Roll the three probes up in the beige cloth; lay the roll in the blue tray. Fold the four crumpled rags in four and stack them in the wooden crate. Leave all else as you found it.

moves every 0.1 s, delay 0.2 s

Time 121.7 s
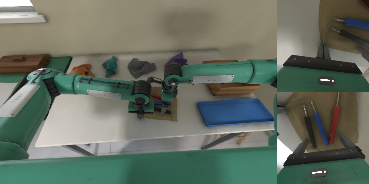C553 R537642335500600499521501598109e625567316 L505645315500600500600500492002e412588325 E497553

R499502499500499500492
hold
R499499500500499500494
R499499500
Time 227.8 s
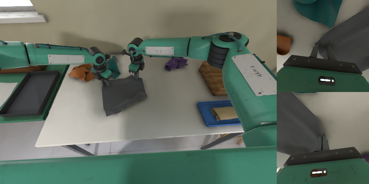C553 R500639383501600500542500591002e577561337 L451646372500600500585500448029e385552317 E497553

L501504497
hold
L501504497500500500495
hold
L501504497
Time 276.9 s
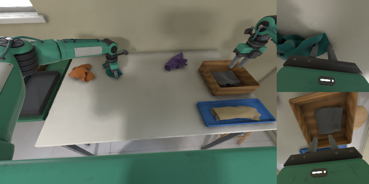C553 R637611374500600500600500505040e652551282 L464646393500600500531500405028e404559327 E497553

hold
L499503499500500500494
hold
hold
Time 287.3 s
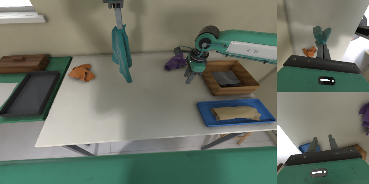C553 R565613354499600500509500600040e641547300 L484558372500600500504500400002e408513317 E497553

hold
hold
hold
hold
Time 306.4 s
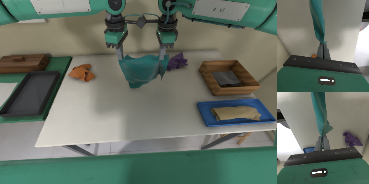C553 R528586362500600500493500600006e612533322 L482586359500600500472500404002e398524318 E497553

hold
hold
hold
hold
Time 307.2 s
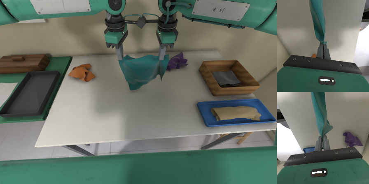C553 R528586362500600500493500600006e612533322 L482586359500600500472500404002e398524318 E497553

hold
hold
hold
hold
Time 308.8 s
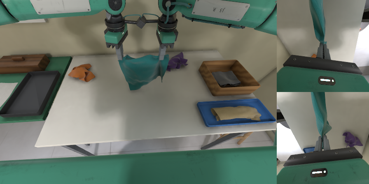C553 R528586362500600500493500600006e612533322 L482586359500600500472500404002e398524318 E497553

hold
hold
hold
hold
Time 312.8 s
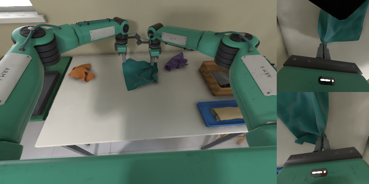C553 R526634408500600500495500600006e582561336 L480627406500600500501500400002e426554331 E497553

hold
hold
hold
L499499499
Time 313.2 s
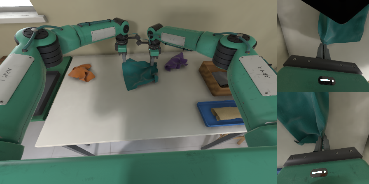C553 R526633409500600500495500600006e582561336 L480627407500600500501500400002e426554331 E497553

R499499499 L499499499
hold
hold
R500499499
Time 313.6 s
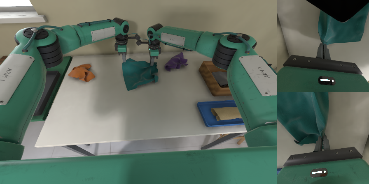C553 R526633409500600500495500600006e582561336 L480627407500600500501500400002e426554331 E497553

hold
R499500505501500500500 L499502504
R498502516503500500500 L497508513
R498505524505500500500 L496513520
R498506527505500500500 L495514523
R497506526506500501500 L496513521502500500500
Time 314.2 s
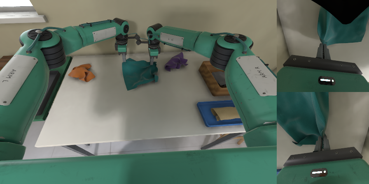C553 R525635415500600504495496600006e577563337 L479631412500600500501500400002e432559332 E497553

R496506524506501501500 L496513516505500501500
R496507523506501500500 L496513514507500501500
R495508523506500500500 L495512514508500501500
R497506518505500500500 L496509510506499500500
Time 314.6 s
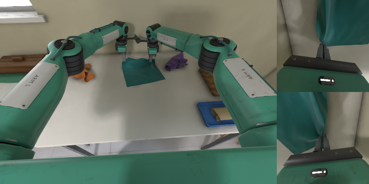C553 R524638426499599511496489599006e565567337 L478637421500600505501505400002e443565332 E497553

R499503507 L498503504
L500499499501500500500
hold
hold
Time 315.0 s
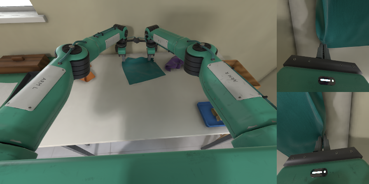C553 R523640431499599515496485599006e558570337 L477639424500600510502510400002e446568331 E497553

hold
hold
R500498496
R500497495
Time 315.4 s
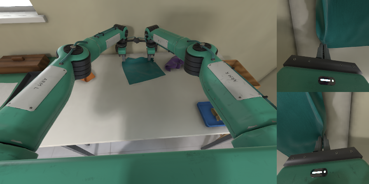C553 R523640432499599516496484599006e558570337 L477639424500600510501510400002e446568331 E497553

hold
hold
R500499497
hold
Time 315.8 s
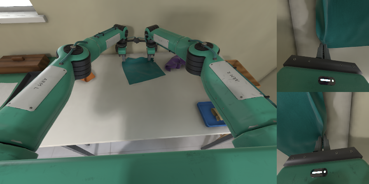C553 R523640431499599516496484599006e559569337 L477639424500600510501510400002e446568331 E497553

R500499497500500500506 L499498496500500500510
R500498497 L499498496500500500506
R500495497500500500517
R501492498
R501488497501500500516 L500497496501500500519
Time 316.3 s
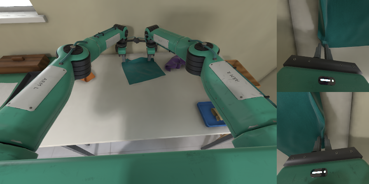C553 R523639431499599515496485599025e560569337 L477639424500600510501510400006e446568331 E497553

R502484495 L500493496
R504482492499496500500 L500488495500500500528
R506484489498490499500 L502484493e497490500
R507489486497485499500 L504483487499502500500e488486501
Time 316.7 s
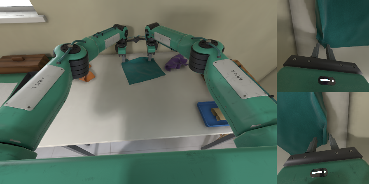C553 R523635430499599516495484599041e565565337 L477638424500599510501510401035e443566332 E497553

R509493484497484499500 L507485481498505500500e484485500
R509495484497484499500 L510489475498507500500
R509495484497484498500 L512493471497508500500
R509496483496484498500 L513495469497508500500
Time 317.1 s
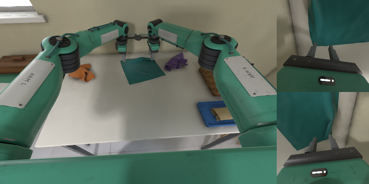C553 R527631424498599511472489595041e574563337 L480632417500600508495508400042e434559332 E497553

R510496483496484498500 L513495469497508500500
R510496483496484499500 L513495469497508500500
R510496484497483499500 L513496469497508500500e493492499
R510497484497484499500 L512496470497509500500
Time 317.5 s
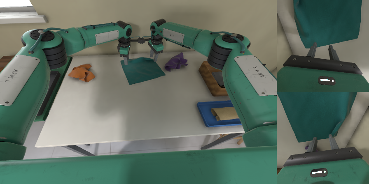C553 R531630418499600505450495586041e581561336 L486630404500600504483504401042e426555331 E497553

R509498483496484498500 L511498472497509500500
R509500483497484499500 L509501474497507500500
R508503483499486499500 L506503477498506500500
R509505482500487500500 L503506480500505500500
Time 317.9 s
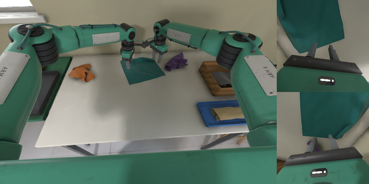C553 R534629412500600501432499574041e588560335 L490630394500600501473501404042e422552331 E497553

R508507482500487500500 L500508482500504500500
R507509482500487500500 L499509483500504500500e495501499
R507510483500487500500 L499510484500504500500
R508509482500487500500 L499509484500504500500
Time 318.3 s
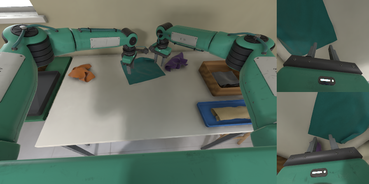C553 R538632405500600500419500559041e596561332 L491633386500600500466500406042e419552330 E497553

R508509482500487500500 L499509483500505500500
R506507486500490500500 L499507487500504500500
R502503492 L500503493
hold
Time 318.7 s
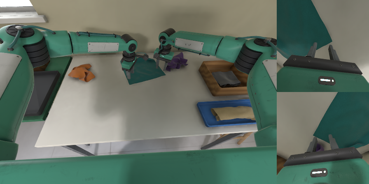C553 R542637398500600500409500541041e603562330 L491637379500600500459500409042e416552330 E497553

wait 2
R500499499
R500499500
R500499501
R500499501
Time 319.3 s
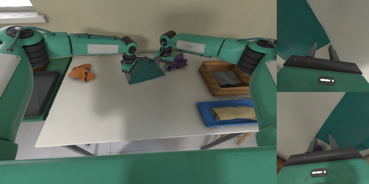C553 R542637397500600500409500541041e603562330 L491637379500600500459500409042e416552330 E497553

hold
hold
R501512499499498499500 L502513499499503500497
R502523499 L504524500499505500497
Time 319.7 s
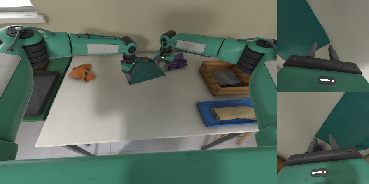C553 R542637398500600500409500541041e603562330 L491637379500600500459500409042e416552330 E497553

R502522500500498499500e492509503 L503524500499504501500
R501511500 L500513500
R500505499 L499508498
R500505498500500500492 L499507498501500499496
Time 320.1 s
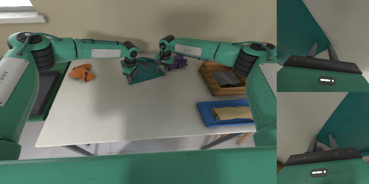C553 R542645398501600499408501538041e601565330 L492646379499600498455498411039e419558330 E497553

R499506498 L500507500
R498506499499500500490 L500506501499500500493
R497506500499500500495 L501506502e506504501
R497506501500500500490 L501506503500500500495e506502501
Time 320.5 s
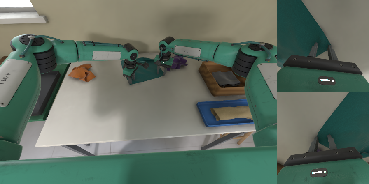C553 R542645399501600500408501538032e601566331 L492647380500600499454499411029e419560331 E497553

R497506500500500500495 L501506503
R497506500499500500497 L500506502500500500494
R497506500 L500506502
R496506500500500500490 L500506502500500500495
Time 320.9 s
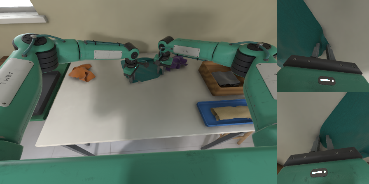C553 R541645399501600500408501538024e599566332 L493646382500600499454499411018e421559332 E497553

R497506500 L501506502
R497506500500500500496 L501506502500500500496
R497506500 L501506502
R497506500499500500495 L500506502500500500495
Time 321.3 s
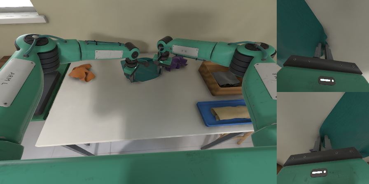C553 R540645400501600500408501538009e598566332 L493646382500600499454499411009e422559332 E497553

R496505500 L500506503500500500495
R496504500 L500505503
hold
L500505500
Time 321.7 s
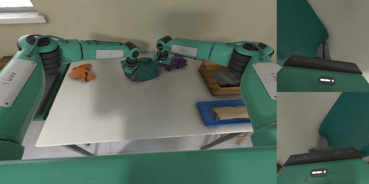C553 R539645400501600499408501539000e597566333 L494646384500600499454499411002e423560332 E497553

hold
hold
R501500499500500500510
R502496498500500500526
R503494498
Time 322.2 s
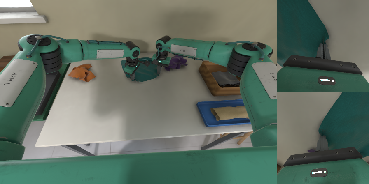C553 R539645400501600499408501539002e597566333 L494646384500600499454499411002e423560332 E497553

R504493498500500499518
R504495497
R503496497
R502497498
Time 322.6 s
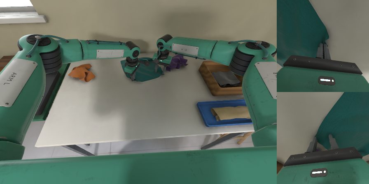C553 R540643399502600499408502538041e599565332 L494646384500600499454499411002e423559332 E497553

hold
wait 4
R499500500
hold
hold
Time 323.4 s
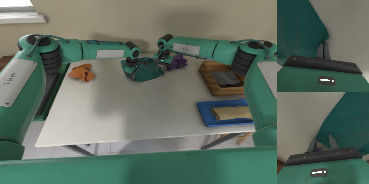C553 R541642399502600499408502539041e599564332 L494646384499600499454499411002e423559332 E497553

hold
R494502499
R490504499
R491506499
R496506499
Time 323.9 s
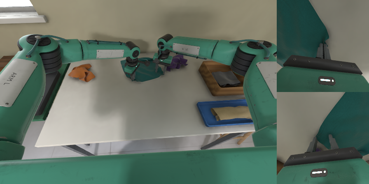C553 R539643399502600499408502539041e597565332 L494646384499600499454499411002e423559332 E497553

R499507499
R500506499
R500506499499500499500
R500506499499500499500
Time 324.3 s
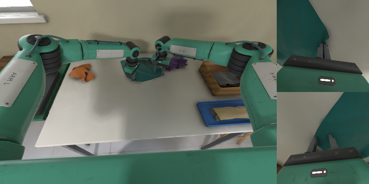C553 R538645399502600500408502539041e597566332 L494646384500600499454499411002e423560332 E497553

hold
hold
R500506499499500499495
R499506500499500499490
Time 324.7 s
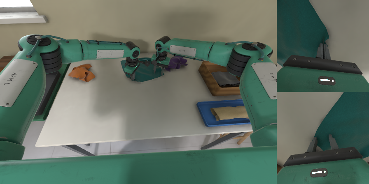C553 R538645399502600499408502539041e597566333 L494646384500600499454499411002e423560332 E497553

R498506500
R498506499500500499495
R498506499
R498506499499500499496
